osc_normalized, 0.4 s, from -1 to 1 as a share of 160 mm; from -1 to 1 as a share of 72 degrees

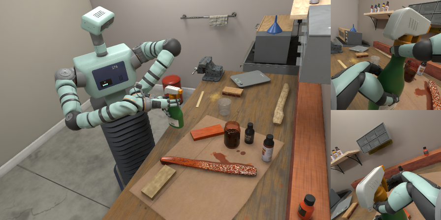R 507 178 246, -41 86 -31, 90 43 -1, 42, tips 14 15 104, 16 73 106, 3 67 105. L 496 182 158, 82 15 -55, 18 -98 0, 46, tips 13 -11 105, 18 -69 106, 4 -69 106. Camera 1293 -166 783, -77 29 -57, 45 88 -15

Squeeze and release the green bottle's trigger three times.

[0.009, 0.004, 0.003, 0.000, 0.000, 0.000, 0.48, -0.005, -0.096, 0.030, -0.002, 0.072, 0.010, -0.002, 0.022, 0.008, 0.000, 0.000, 0.000, 0.000, 0.000, 0.000, 0.23, 0.000, 0.000, 0.000, 0.000, 0.000, 0.000, 0.000, 0.000, 0.000]
